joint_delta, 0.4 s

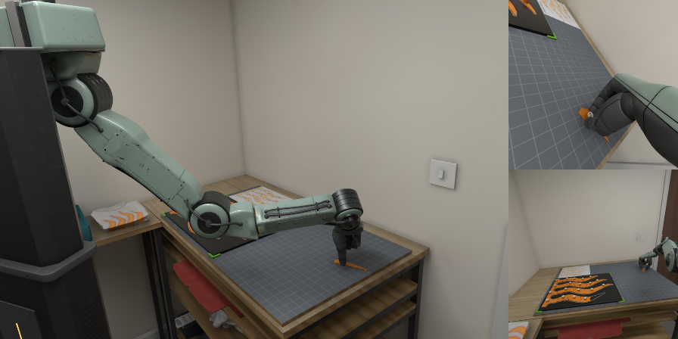R joints 67 36 61 36 -83 -71, 448 -535 35, 3 0 -100, 100 6 3, 3, tips 19 40 148, 21 72 150, 8 53 83, -13 49 74. Torso joints 695. Base. Camera -531 -688 628, 88 38 -29, 38 -92 -7

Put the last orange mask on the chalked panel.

R495487574496454539497t500503499i501496499m500500499r500501499 B500500500
